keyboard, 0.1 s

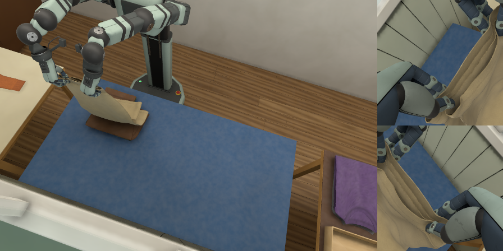R -439 771 543, 25 93 27, -4 29 -95, 0, tips 13 31 104, 18 43 106, 4 43 106, -11 39 102. L -321 768 504, 3 94 35, 50 -32 81, 0, tips 13 -30 105, 18 -42 106, 4 -42 106, -11 -39 102. Base. Camera 1175, 7 91 42, 100 -7 0

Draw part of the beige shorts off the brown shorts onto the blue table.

R> d1 f1 s1 L> d1 f1 s1 B 10 8 0.0
